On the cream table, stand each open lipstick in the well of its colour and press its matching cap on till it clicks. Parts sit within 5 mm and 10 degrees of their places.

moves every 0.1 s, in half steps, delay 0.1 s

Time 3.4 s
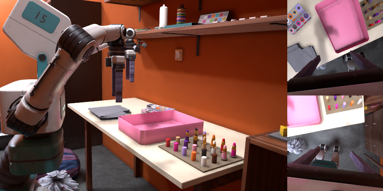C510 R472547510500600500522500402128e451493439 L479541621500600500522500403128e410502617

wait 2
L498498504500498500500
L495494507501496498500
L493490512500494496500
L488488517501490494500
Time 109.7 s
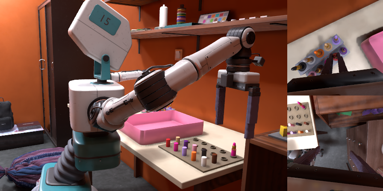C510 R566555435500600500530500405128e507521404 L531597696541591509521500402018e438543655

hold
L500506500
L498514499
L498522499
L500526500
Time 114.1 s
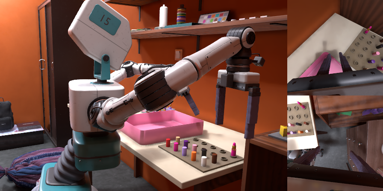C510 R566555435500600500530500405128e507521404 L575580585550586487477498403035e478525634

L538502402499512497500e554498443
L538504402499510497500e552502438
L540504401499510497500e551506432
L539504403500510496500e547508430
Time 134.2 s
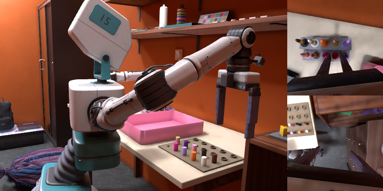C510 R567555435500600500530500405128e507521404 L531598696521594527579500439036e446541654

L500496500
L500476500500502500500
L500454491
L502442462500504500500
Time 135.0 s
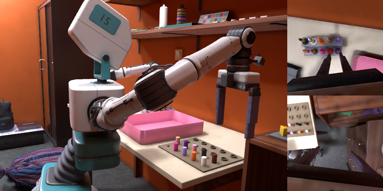C510 R566555435500600500530500405128e507521404 L532584683522594527576500436036e444538653

L506490394499506502500e502488496
L506496394497506501500e509488496
L506498394497506501500
L504500393497506501500
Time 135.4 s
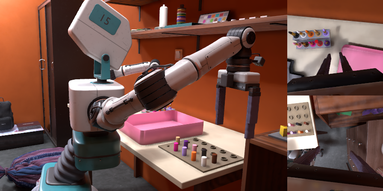C510 R567555435500600500530500405128e507521404 L533581660523594526574500432036e444535653

L507502392499506502500
L506504394500506500500e533480486
L506506394498506499500e534478484
L506504394497506501500e540478481
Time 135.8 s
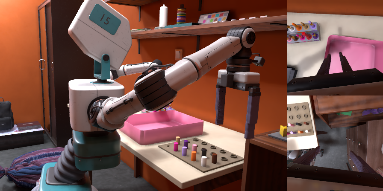C510 R567555435500600500530500405128e507521404 L534581637524594525571501429036e450531650

L506504394497508501500e547478476
L506506394500508500500
L506506394500506500500
L506506394497506501500
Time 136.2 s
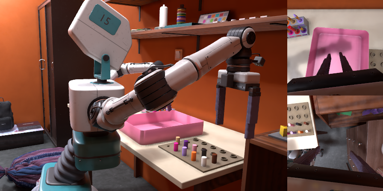C510 R567555435500600500530500405128e507521404 L535582613526594524567501426036e460526645

L506504394497506501500e559476455
L506504394498506499500e558472448
L506506394500506500500e559476443
L506508394498508499500e560484437
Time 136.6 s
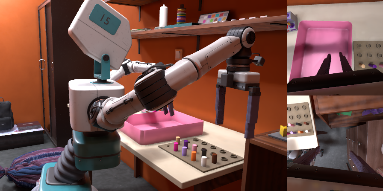C510 R567554435500600500530500405128e507520404 L536583590526594523564500423036e474521635

L506510394498508499500e557486433
L506510394498506499500e555488428
L507514395499506502500e552492421
L507518396499506502500
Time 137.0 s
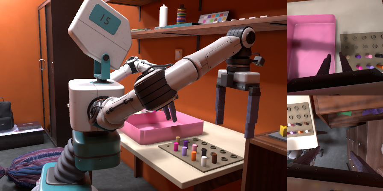C510 R567554435500600500530500405128e507520404 L537585566528594521560500420036e487517620

L505522395498506499500
L506530398498508499500
L505538407498508499500
L503542431
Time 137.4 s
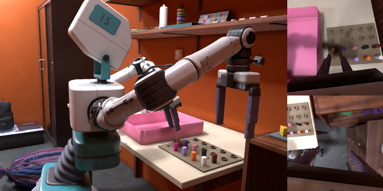C510 R566555435500600500530500405128e507521404 L539590543528594520556501417036e497518601

L503538456498504499500
L501524478
hold
hold
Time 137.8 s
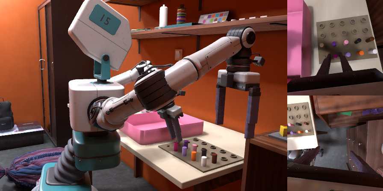C510 R567555435500600500530500405128e507521404 L539598532529594519554500416036e502522592

hold
L502518501
L502536501e505510496
L499544502
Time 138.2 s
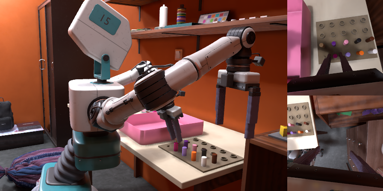C510 R566555435500600500530500405128e507521404 L539600532529594518554500416036e502523592

L499540502
L500524500
L500508500
hold
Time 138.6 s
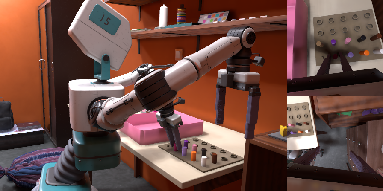C510 R567555435500600500530500405128e507521404 L539608533529594518554500416036e503526591

L500500500500500500465
hold
hold
hold
hold
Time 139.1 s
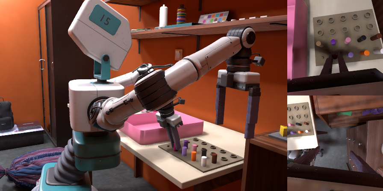C510 R567555435500600500530500405128e507521404 L539608533529594518554500416020e503526591

hold
L500496500
L500476500
L499452506500498500500
L496434528
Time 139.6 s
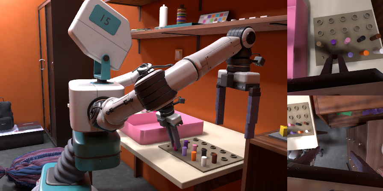C510 R567555435500600500530500405128e507521404 L539605533529594518554500416020e503525592

L495428554500498500500
L492438578500496500500e464468569
L490454593502496501500e458476577
L492466598e455488582
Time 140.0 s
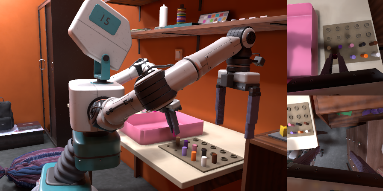C510 R567555435500600500530500405128e507521404 L538591543529594518556499417020e497518602

L490476602502496501500e452498583
L491482604e449504581
L490486606502496501500e443510578
L491488604e439514574
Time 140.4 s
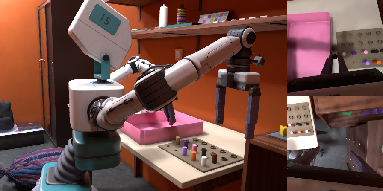C510 R567555435500600500530500405128e507521404 L536585566529594519557500418020e486518621

L491492604502496501500e437516568
L490494606
L490496606502496501500
L491496604
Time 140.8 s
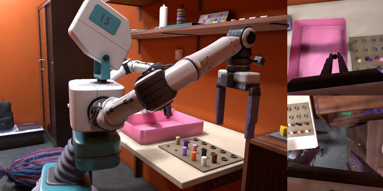C510 R567555435500600500530500405128e507521404 L534583589528594520559500419020e472522637

L491496604500496500500
L490496606e433524539
L488498605e435522531
L491496604503496499500
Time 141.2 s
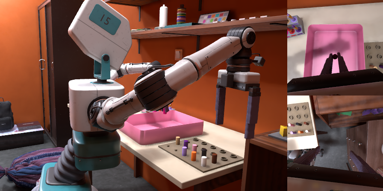C510 R567555435500600500530500405128e507521404 L532582612527594520561500421020e457528647

L491496604
L488498605502496501500
L490498606500496500500
L491498604500496500500
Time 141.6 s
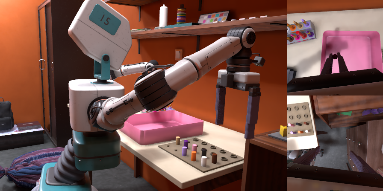C510 R567555435500600500530500405128e507521404 L529582635527594521562500422020e445534652

L491496604e467512507
L490498606503496499500e472510505
L490498606e477508504
L491502604
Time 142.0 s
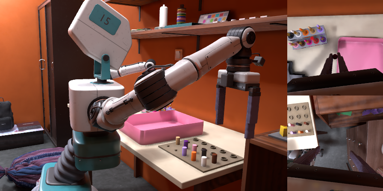C510 R567555435500600500530500405128e507521404 L527581658526594521564500423020e438538654

L491502604502496501500
L491506604
L491508604503496499500
L489514603
